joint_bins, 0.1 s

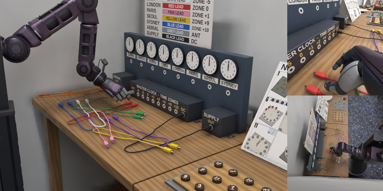R joints -9 128 -77 134 37 -58 -123, 57 -568 47, 21 -59 -78, -94 -34 1, 16, tips 12 19 104, 13 60 105, 5 36 62, -8 34 56, -18 33 50. Torso joints 567. Base. Camera -1225 -128 492, 88 -36 -31, -38 -93 0

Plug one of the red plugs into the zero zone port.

126 125 129 118 132 133 124 46 128 130 128 128 127 128 128 128 128 128 128 128 128 128 128 128 128 128 128
